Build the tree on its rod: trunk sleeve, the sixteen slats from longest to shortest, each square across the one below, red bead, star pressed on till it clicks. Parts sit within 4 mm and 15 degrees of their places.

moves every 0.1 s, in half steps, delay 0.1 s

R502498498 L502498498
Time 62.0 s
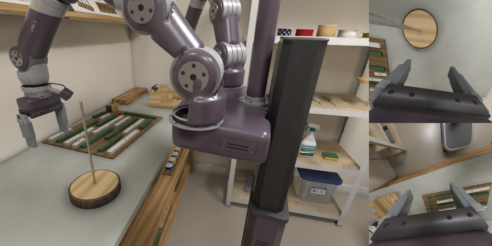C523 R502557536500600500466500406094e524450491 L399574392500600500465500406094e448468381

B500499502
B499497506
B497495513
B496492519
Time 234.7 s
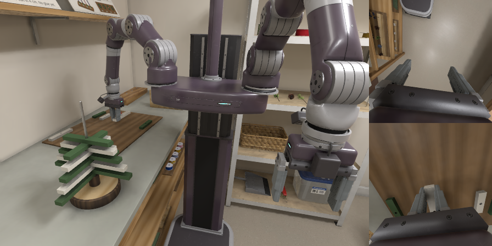C523 R404615531499600500405499531023e425494511 L560573331500600499598500479094e564468381

R514438400
R513438398498498500500
R513436398498498500500
R516436400
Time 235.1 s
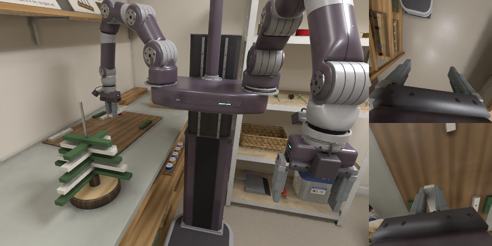C523 R406602511499600500405499530023e426478498 L560573331500600499598500479094e564468381

R516438400498498498500
R514440400
R514438400498498498500
R514436400
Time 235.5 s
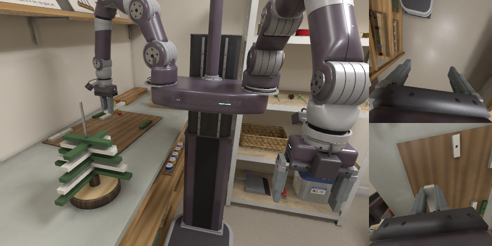C523 R409589491500600501404499529023e429465482 L560574331500600499598500479094e564468381

R515436398
R515436398496498500500
R516438400
R514438402496498498500
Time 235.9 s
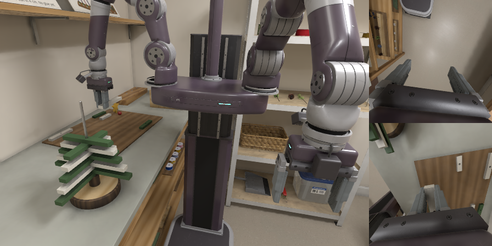C523 R412576470499600501404499528023e439454467 L560574331500600499598500479094e564468381

R514436402498498498500
R514436402498498498500
R514438400
R516438402496498498500
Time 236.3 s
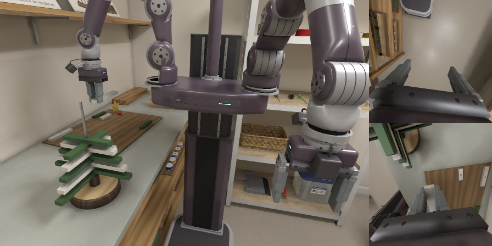C523 R414563450499600501404499526023e452447457 L560574331500600500598500479094e564468381

R516438402
R514440400
R514446400498498498500
R514454404
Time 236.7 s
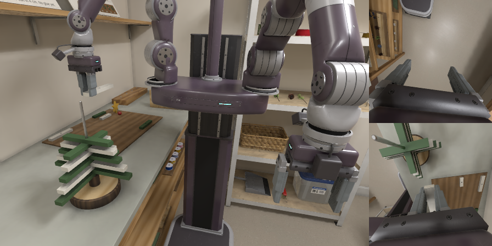C523 R417550430499600501403498526023e461443453 L560574331500600500598500479094e564468381

R513464417
R510474429
R509484443
R506490457498498498500
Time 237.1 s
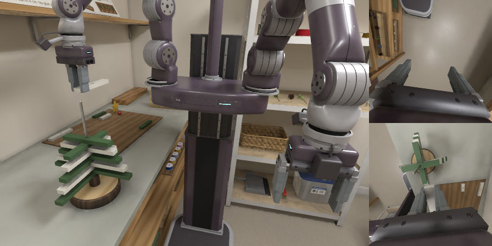C523 R419543412499600501403499525023e462443448 L560574330500600500598500479094e564468381

R504494472
R503498484
hold
R502498500
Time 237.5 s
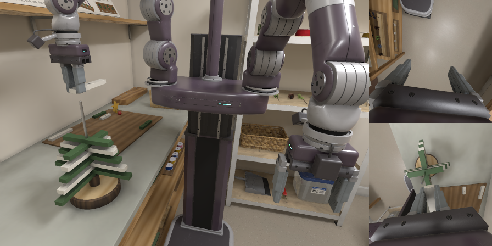C523 R420542405500600500403500524023e460444445 L560574331500600500598500479094e564468381

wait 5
R500498504
hold
hold
hold
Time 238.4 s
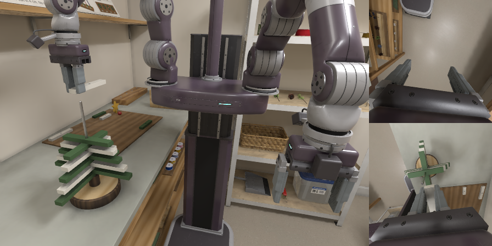C523 R420542405500600500403500524023e460444445 L560574331500600500598500479094e564468381

R501500486
R501502466
R501506446
R500506434
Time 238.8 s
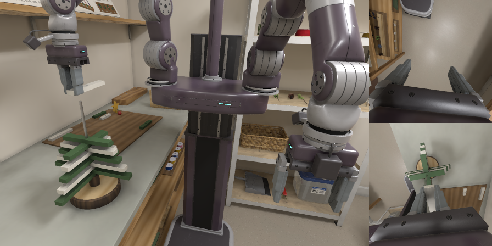C523 R420542400500600501403500524023e459444443 L560574331500600500598500479094e564468381

R500506434
R501506442
R501510466
R501510486
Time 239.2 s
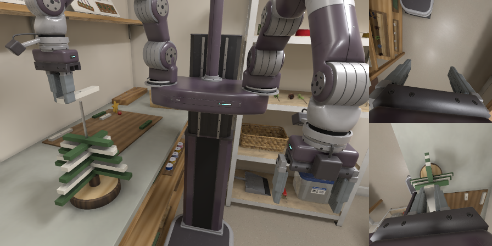C523 R420544387500600501403499524023e456448434 L560574330500600500598500479094e564468381

R502506498
hold
hold
hold
R500504502
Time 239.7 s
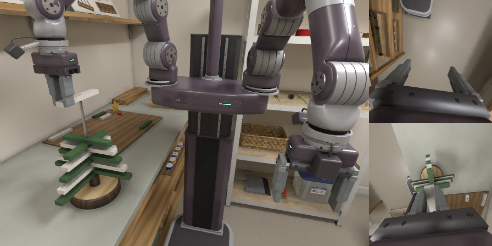C523 R420546386500600500403500524023e455449432 L560574331500600500598500479094e564468381

R500510502
R500512502
R502510502
hold
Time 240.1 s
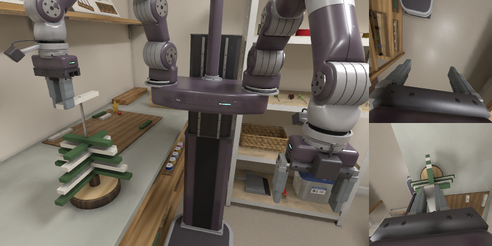C523 R420547386500600500403500524023e454450431 L560574331500600500598500479094e564468381

R500502502
hold
hold
R500512502
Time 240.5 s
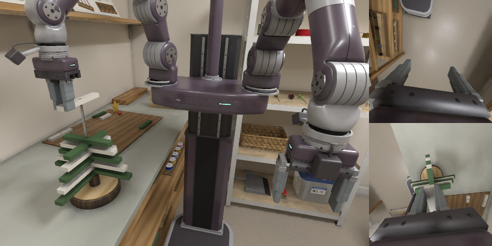C523 R420548386500600500403500524023e454450431 L560574331500600500598500479094e564468381

R500532502
R500556502
R500572502
R500580502
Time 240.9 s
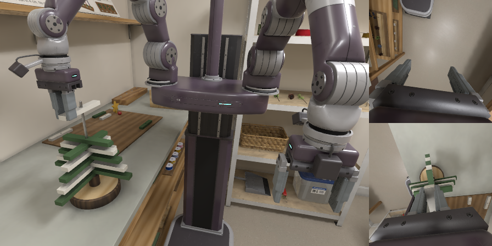C523 R420557386500600500403500524023e452452428 L560574331500600500598500479094e564468381

R502580502
R502570502
R500554502
R500534502
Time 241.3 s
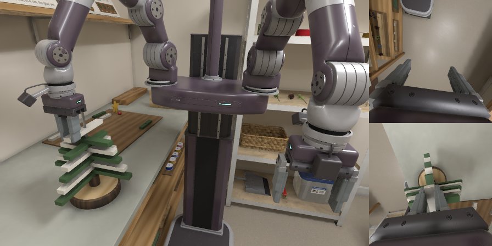C523 R421573386500600500403500524023e447460421 L560574330500600500598500479094e564468381

R500518502498500500515
R502506502
hold
hold
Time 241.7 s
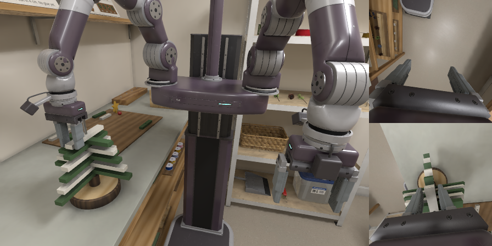C523 R421577386500600500403500524038e445463419 L560574331500600500598500479094e564468381

R500494502
R497480494
R491462489
R461454495500502500500
